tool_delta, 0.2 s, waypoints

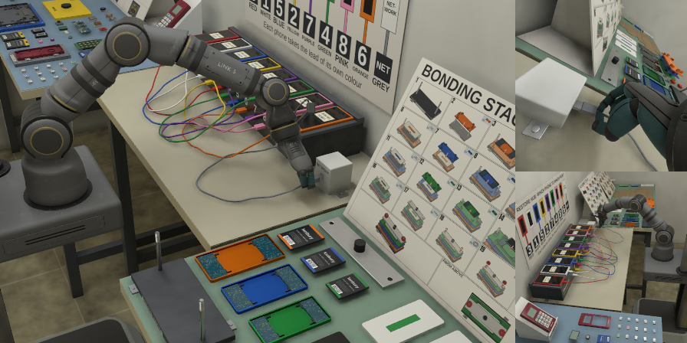R 122 775 1167, 20 96 17, 29 11 -95, 0, tips 13 33 90, 16 44 92, 5 38 53. Base. Camera 802, 1 54 84, 100 -2 0

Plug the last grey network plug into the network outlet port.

R502496500498498507500t503509495i501492494m500500500 B500500500
